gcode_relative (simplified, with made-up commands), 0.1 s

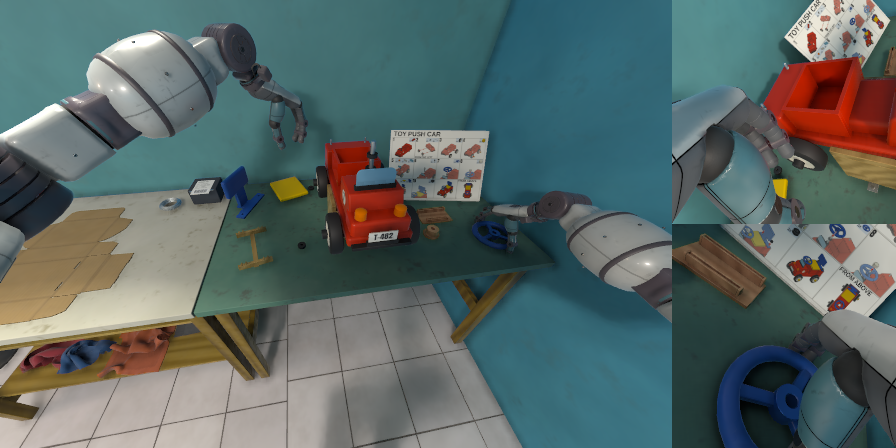R 744 -707 812, 2 -1 -100, 100 4 2, 119, tips 21 -28 144, 30 140 148, 6 140 149. L 907 24 1159, -1 0 -100, -72 70 0, 48, tips 21 -24 153, 34 -92 155, 9 -92 155. Base. Head -9 41. Camera 214 -12 1415, 74 -11 -66, -15 -99 0

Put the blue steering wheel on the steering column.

T1 M100 (thumb) 0.0 1.5 1.7
T1 M100 (index) 0.0 -2.2 2.0
T1 M100 (middle) 0.0 -1.2 2.0
T2 G91 G1 X0.0 Y0.0 Z0.0 A0.0 B0.0 C0.0 S48.2
